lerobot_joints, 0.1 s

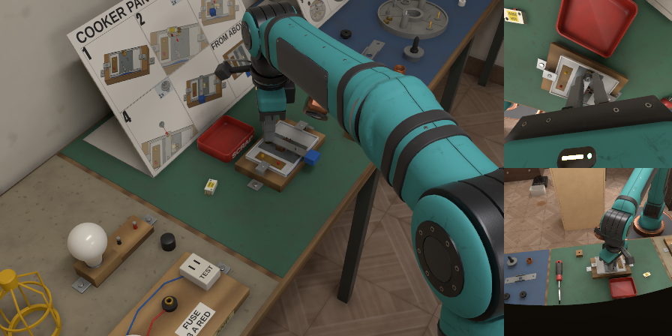R joints 57 19 86 0 74 106, 491 -656 56, 0 -1 -100, 31 -95 1, 17. Camera 335 143 788, 16 -68 -72, -97 -23 0
{"j1.pos": 56.7, "j2.pos": 19.2, "j3.pos": 86.1, "j4.pos": 0.0, "j5.pos": 74.1, "j6.pos": 105.5, "grip.pos": 16}

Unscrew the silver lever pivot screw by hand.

{"j1.pos": 56.8, "j2.pos": 19.4, "j3.pos": 85.7, "j4.pos": 0.1, "j5.pos": 74.8, "j6.pos": 140.5, "grip.pos": 16}
